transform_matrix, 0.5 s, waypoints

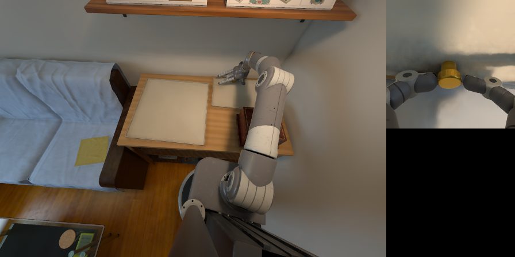R 896 52 25, 36 20 -91, -35 93 6, 33, tips 0 -30 158, 30 124 157, 0 27 160, -30 124 157. Base. Camera 2 172 788, 44 11 -89, 24 -97 0
matrix: -0.864 -0.351 0.361 0.896 -0.297 0.934 0.197 0.052 -0.406 0.063 -0.912 0.025; gripper: 0.033; thumb: 0.000 -0.030 0.158; index: 0.030 0.124 0.157; middle: 0.000 0.027 0.160; ring: -0.030 0.124 0.157
base: 0.000 0.000 0.000

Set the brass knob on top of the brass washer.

matrix: -0.864 -0.350 0.361 0.896 -0.296 0.935 0.197 0.052 -0.406 0.064 -0.912 0.023; gripper: 0.012; thumb: 0.000 -0.020 0.154; index: 0.030 0.119 0.162; middle: 0.000 0.010 0.153; ring: -0.030 0.118 0.162
